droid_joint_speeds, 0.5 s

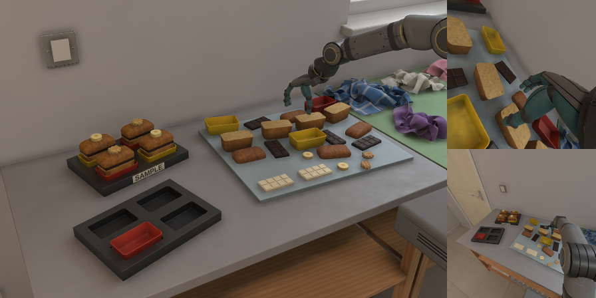R joints -14 36 0 82 2 26 -3, 616 152 94, -1 0 -100, 97 26 -1, 66, tips 13 0 105, 18 78 105, 3 78 105. Torso joints 535. Base. Camera -398 940 693, 76 -40 -51, -47 -88 1

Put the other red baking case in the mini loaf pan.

[0.42, 0.39, 0.07, -0.62, 0.11, 0.24, -0.26, 0.18, 0.000, 0.000, 0.000, 0.000, 0.000, 0.000, 0.000, 0.000, 0.000, 0.000, 0.000, 0.000, 0.000]
